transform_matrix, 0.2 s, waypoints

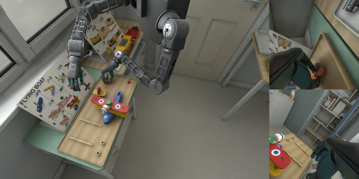R 586 160 192, 13 21 -97, 50 83 24, 42, tips 15 18 125, 24 75 125, 6 75 125, -10 40 66. L 413 59 18, 30 61 -73, -90 44 0, 7, tips 15 -31 123, 16 -64 124, 6 -43 67, -10 -40 60. Base. Camera 500 781 867, -23 -55 -81, -91 42 -3
right matrix: -0.856 0.501 0.128 0.586 0.517 0.831 0.206 0.160 -0.003 0.242 -0.970 0.192; gripper: 0.042; thumb: 0.015 0.018 0.125; index: 0.024 0.075 0.125; middle: 0.006 0.075 0.125; ring: -0.010 0.040 0.066
left matrix: -0.322 -0.898 0.299 0.413 -0.661 0.440 0.608 0.059 -0.678 -0.002 -0.735 0.018; gripper: 0.007; thumb: 0.015 -0.031 0.123; index: 0.016 -0.064 0.124; middle: 0.006 -0.043 0.067; ring: -0.010 -0.040 0.060
base: 0.000 0.000 0.000

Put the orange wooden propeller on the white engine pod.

right index: 0.024 0.076 0.125; middle: 0.006 0.076 0.125; ring: -0.010 0.040 0.067
left matrix: -0.322 -0.898 0.299 0.413 -0.661 0.440 0.608 0.060 -0.678 -0.002 -0.735 0.031; gripper: 0.000; thumb: 0.015 -0.033 0.123; index: 0.016 -0.061 0.124; middle: 0.006 -0.043 0.065; ring: -0.010 -0.041 0.058
